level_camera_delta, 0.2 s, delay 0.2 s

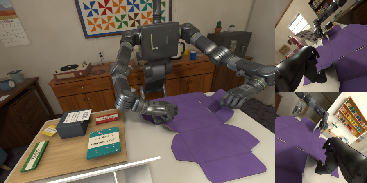R 98 406 437, 41 91 1, 91 -41 3, 28, tips 15 18 106, 16 78 107, 7 44 74, -10 40 66, -21 39 59. L 379 407 481, -39 91 -12, 88 41 26, 28, tips 15 -17 106, 16 -78 107, 6 -44 74, -10 -40 66, -22 -39 60. Base. Camera 458, -5 49 87, 99 10 0

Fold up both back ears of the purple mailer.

R518482503501504468499t501500500m500500500r500500500l499500500 L482482496490496531499t501499499i500499501m500500500r501500500l500500500 B500500500
